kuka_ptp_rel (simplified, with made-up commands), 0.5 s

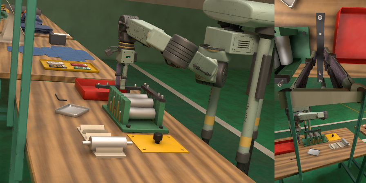R joints -44 105 72 127 67 95 -83, 554 -139 90, 0 0 -100, -7 -100 0, 20. Torso joints 618. Base. Camera 1220 1562 474, -39 -90 -22, -92 37 13

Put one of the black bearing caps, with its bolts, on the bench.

PTP_REL {A1 0.01, A2 -2.57, A3 6.12, A4 2.65, A5 5.71, A6 -3.72, A7 -0.80}
GRIP(0.0)
